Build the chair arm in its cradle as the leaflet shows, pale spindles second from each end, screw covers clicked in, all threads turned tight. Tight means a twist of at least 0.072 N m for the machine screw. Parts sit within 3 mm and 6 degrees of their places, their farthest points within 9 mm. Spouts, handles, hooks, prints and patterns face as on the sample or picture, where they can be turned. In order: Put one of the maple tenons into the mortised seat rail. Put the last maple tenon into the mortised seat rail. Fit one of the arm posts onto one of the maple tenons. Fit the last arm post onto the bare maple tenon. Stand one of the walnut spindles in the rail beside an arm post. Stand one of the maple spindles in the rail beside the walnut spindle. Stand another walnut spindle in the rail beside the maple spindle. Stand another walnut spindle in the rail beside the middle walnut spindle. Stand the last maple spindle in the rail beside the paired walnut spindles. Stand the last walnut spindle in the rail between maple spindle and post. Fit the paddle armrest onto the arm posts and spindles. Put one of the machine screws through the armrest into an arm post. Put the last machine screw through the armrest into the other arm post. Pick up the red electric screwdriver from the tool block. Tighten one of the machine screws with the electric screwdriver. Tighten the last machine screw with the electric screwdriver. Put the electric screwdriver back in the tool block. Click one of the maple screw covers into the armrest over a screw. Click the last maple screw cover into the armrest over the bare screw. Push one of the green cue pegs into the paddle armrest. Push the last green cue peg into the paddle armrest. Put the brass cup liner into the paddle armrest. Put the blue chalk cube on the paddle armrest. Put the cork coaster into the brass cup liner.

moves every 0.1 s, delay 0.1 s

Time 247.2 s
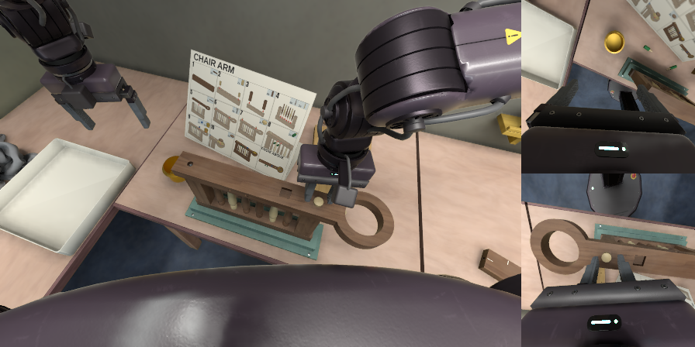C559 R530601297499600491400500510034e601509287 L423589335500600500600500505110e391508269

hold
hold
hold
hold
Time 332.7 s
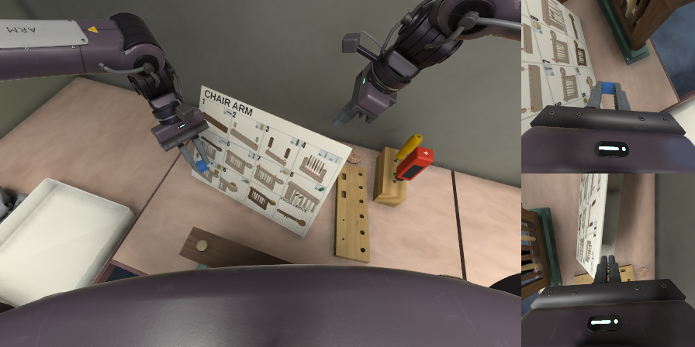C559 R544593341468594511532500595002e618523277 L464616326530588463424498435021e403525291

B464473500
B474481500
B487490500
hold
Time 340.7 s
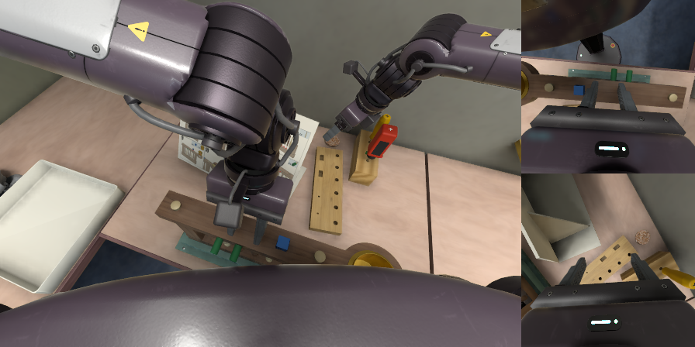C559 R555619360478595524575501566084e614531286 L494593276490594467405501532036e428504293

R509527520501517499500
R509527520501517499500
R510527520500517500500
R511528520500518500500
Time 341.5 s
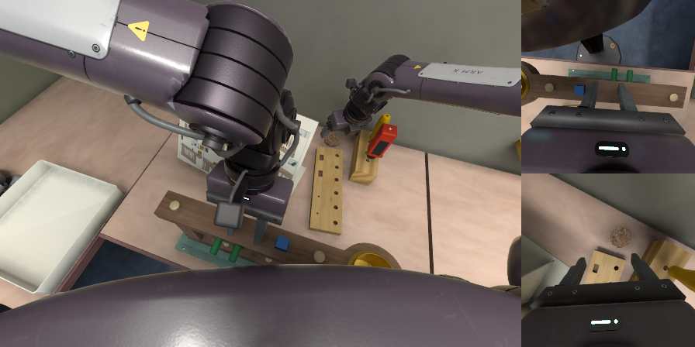C559 R565645379494595531598501518084e602543300 L494593276489594467405500532036e428504293

R510526519500516500500
R508521515500513500500
R506514510500509500500
R503506504501505500500
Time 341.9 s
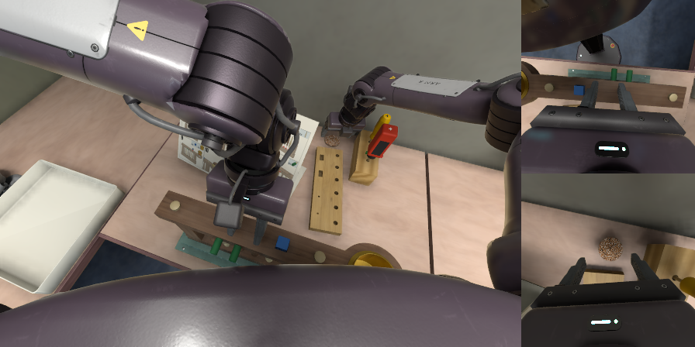C559 R570657387502595530600500494084e593552305 L494593276489594467405501532036e428504293

hold
R499499498
hold
R499501499
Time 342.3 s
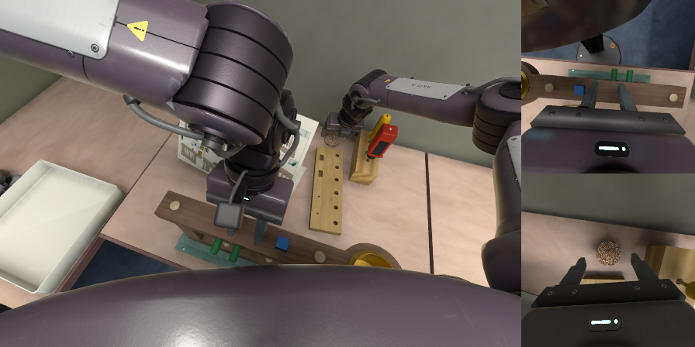C559 R571659389503595531599500489084e592554306 L494593276489594467405501532036e428504293

R500510502
R500519505500500499500
R499521507
R499517506
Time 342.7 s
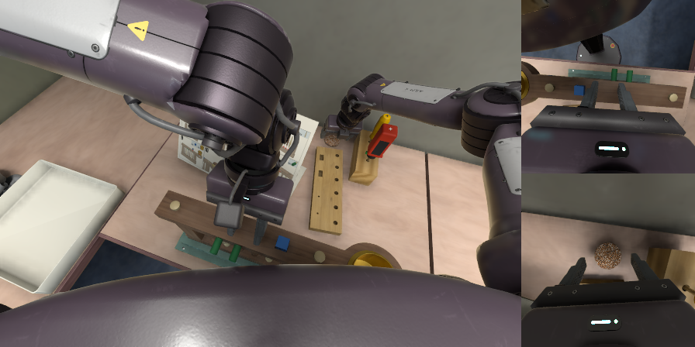C559 R571663390503595531599500489084e588558307 L494593276489594467405500532036e428504293

R500509502500500500500
hold
hold
hold
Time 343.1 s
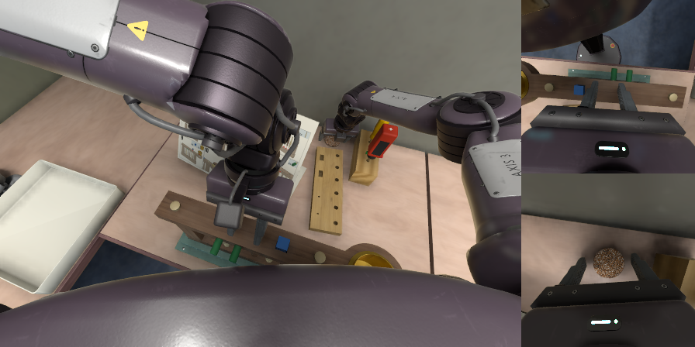C559 R571669392503595530599500489084e584562308 L494593276489594467405501532036e428504293

hold
hold
R498499499
hold
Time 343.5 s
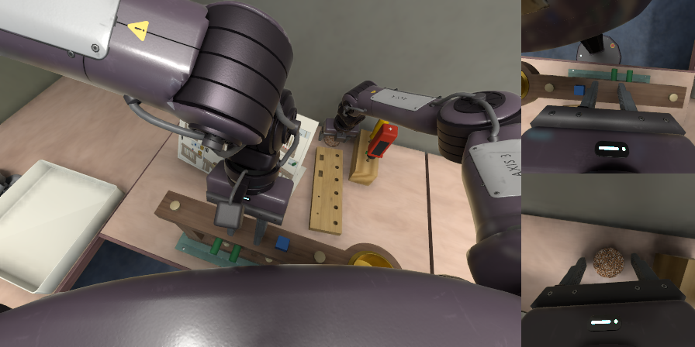C559 R571668392503595531599500489084e584562308 L494593276489594467405501532036e428504293

R498498498
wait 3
R499499498500500500495
hold
hold
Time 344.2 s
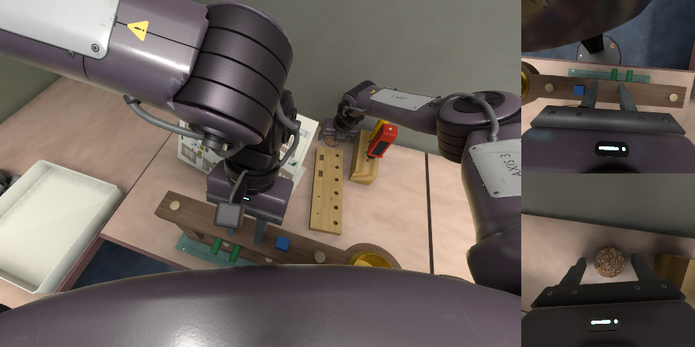C559 R570668392503595530599500489084e584562308 L494593276489594467405501532036e428504293

hold
R500498499500500500495
hold
R499499498500500500495
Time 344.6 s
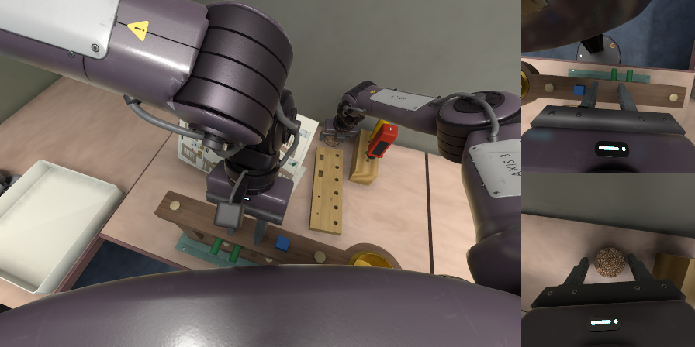C559 R571668392503595530599500489074e584562308 L494593276489594467405501532036e428504293

hold
R499499498500500499495
R499498499
R499498499500500500495
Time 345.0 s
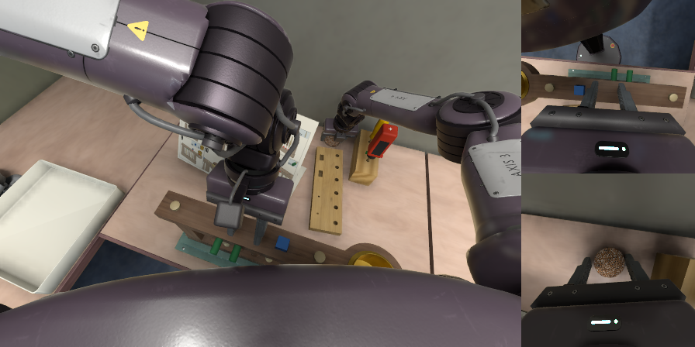C559 R571669392504595530599499489064e584562309 L494593276489594467405501532036e428504293

hold
R500499498500500500495
hold
R499499498501500500495
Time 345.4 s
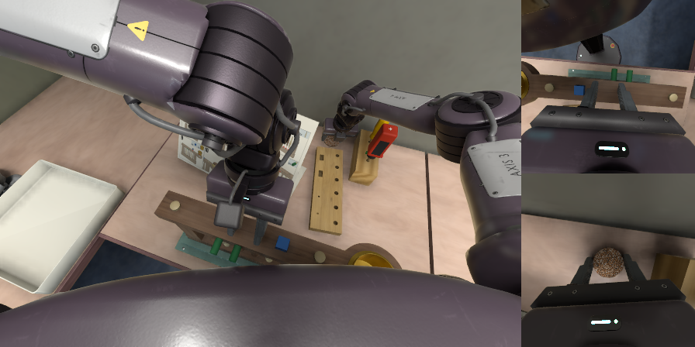C559 R571668392504595530599500490056e584562309 L494593276489594467405501532036e428504293

hold
R499492498
R500481498e503487501
R498469496502496500500e514477497
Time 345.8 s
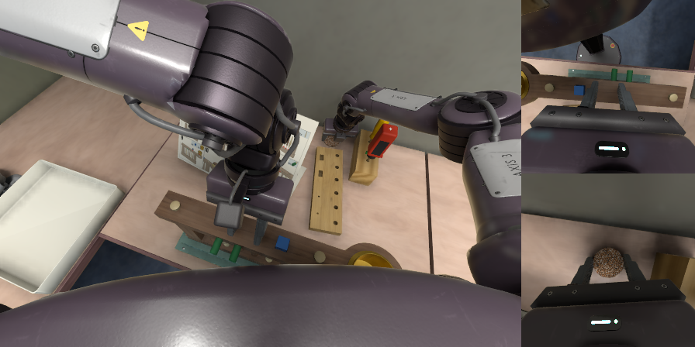C559 R570667392504595531599500490056e585561308 L494593276489594467405501532036e428504293

R493461491506491500500e528473490
R489457487509488500500e534473484
R487457486510487500500e532475481 Le499500500
R485458485510487500500e528479479
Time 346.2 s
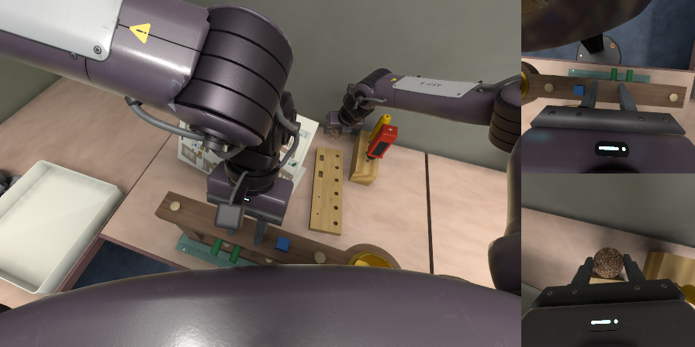C559 R568652389500592539600500501056e597550303 L494593276489594467405501532036e428504293

R482459484510486501500e526483478
R481459483510486502500e525486476
R481459482510487503500e523490476
R480459482509487503500e520491476
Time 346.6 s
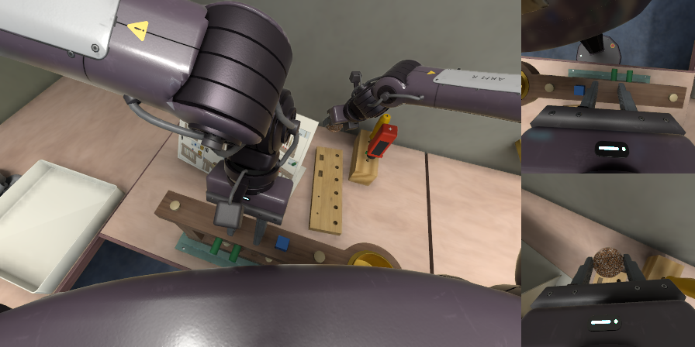C559 R561634383489585552598500522056e610541293 L494593276489594467405501532036e428504293

R480459482509486503500e518493476
R479458483509486504500e516496477
R479459484509487504500e514498478
R481464486508488504500e511499481
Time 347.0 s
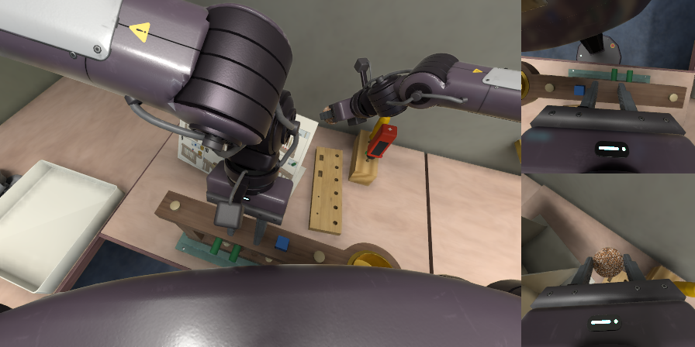C559 R553616375473576559591500541056e619538281 L494593276489594467405501532036e428504293

R485472489506491503500
R491482493504495502500
hold
R498498499
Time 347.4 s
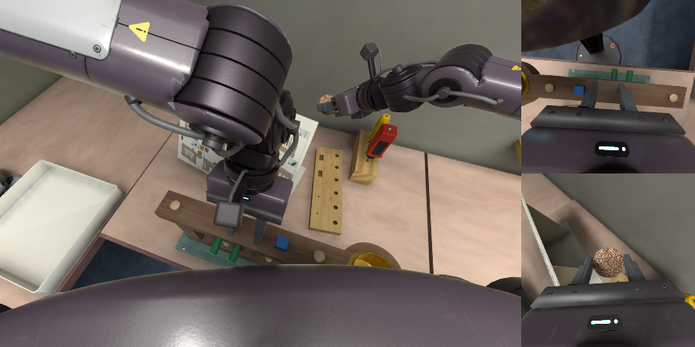C559 R546603371462569562585499553056e623538274 L494593276489594467405501532036e428504294

R499499499500499500500
R499499499
hold
B498499500
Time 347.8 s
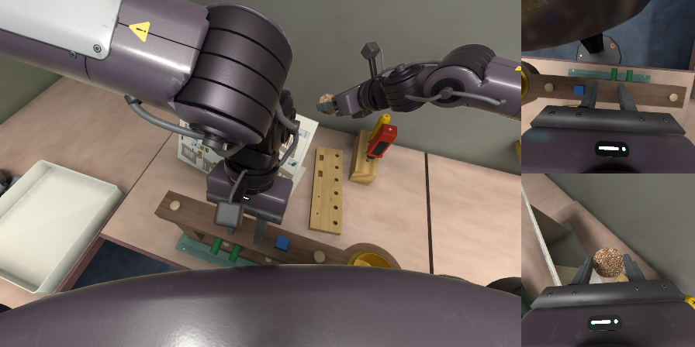C559 R546603371461568562584500554056e623538273 L494593276489594467405501532036e428504293

B491495500
B481490500
B471485500
B462481499
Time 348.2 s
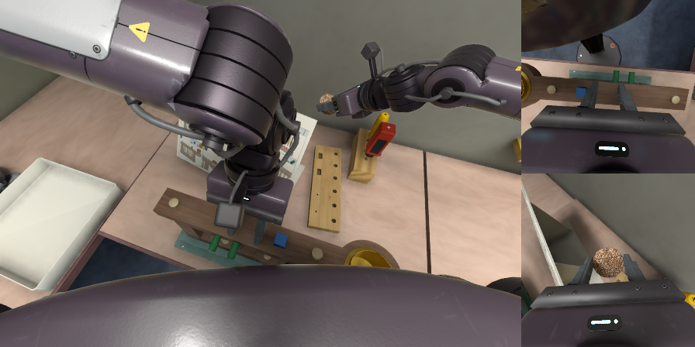C559 R547604370461569561584500554056e625538271 L495593276490594467405501532036e429504291

L501499495 B455477499
B450475500
B445472500
B443471499
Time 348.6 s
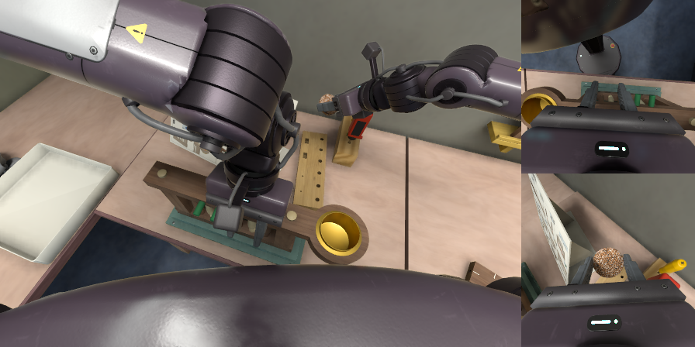C559 R546603370461568562584500554056e624538273 L494593276489594467405501532036e428504293

B442470499
B443471500
B445472500
B450475499
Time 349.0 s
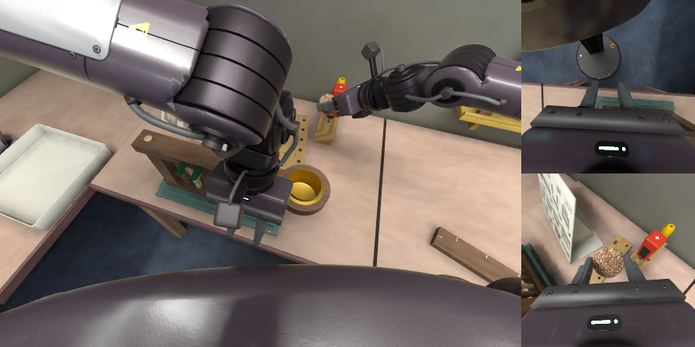C559 R546603371461568562584500554056e623538274 L494593276489594467405500532036e428504294

B455477499
B462481500
B471485500
B480490500
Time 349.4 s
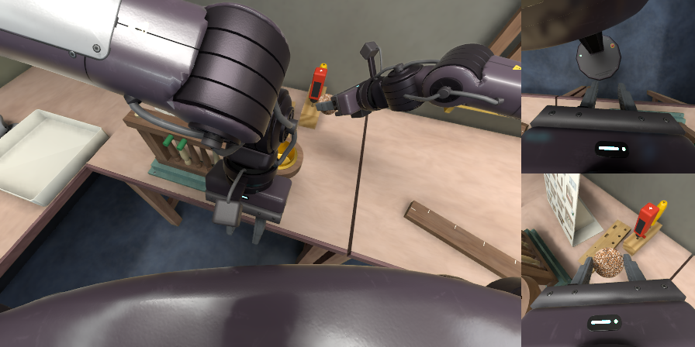C559 R546603371461568562584500554056e623538275 L494593277489594467405500532036e427504294

B490495500
hold
hold
hold
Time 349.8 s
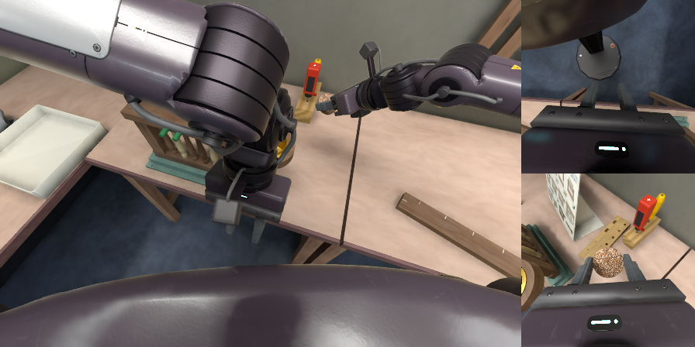C559 R546603372461568562584500554056e622538276 L493593277489594467405500532036e427504295

hold
hold
hold
hold
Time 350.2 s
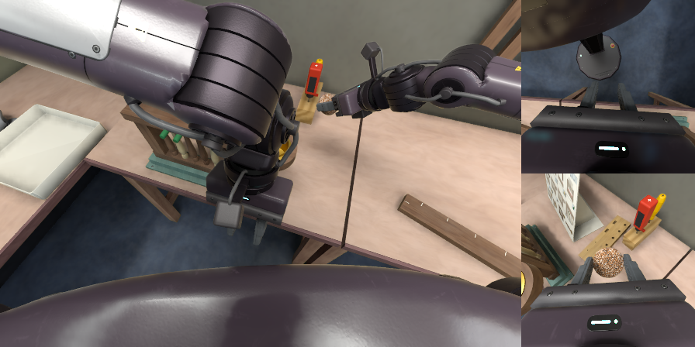C559 R546603370461568561584500554056e624538273 L494593276489594467405501532036e428504293

hold
hold
hold
R488494491502496502500 L499499498500500500493
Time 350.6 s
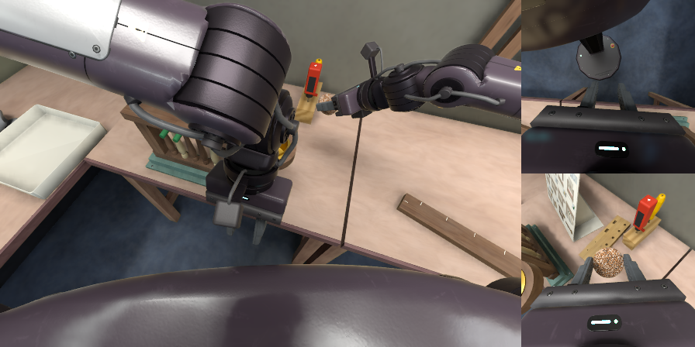C559 R546603371461568561584500554056e623538274 L494593276489594467405501532036e428504293

R477489482505492504500 L499498500
R470484474507489505500 L498493510501501497500
R465480469508486507500 L496487523503501493500
R462477466508485508500 L495482536504501489497
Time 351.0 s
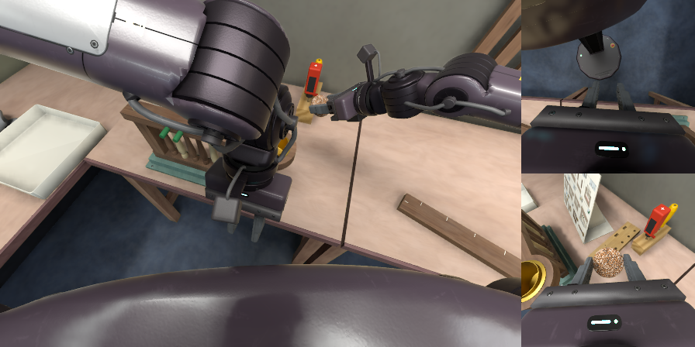C559 R538599364451562561578500563056e625540270 L494592279491594468406502533029e426503293

R461476466508485508500 L494480545504501487500
R460477466508485508500 L495480550504500486500
R461479468507485509500e500500499 L496482551504500486500e482501491
R462483472506485510500 L497483551504499486500e485502493
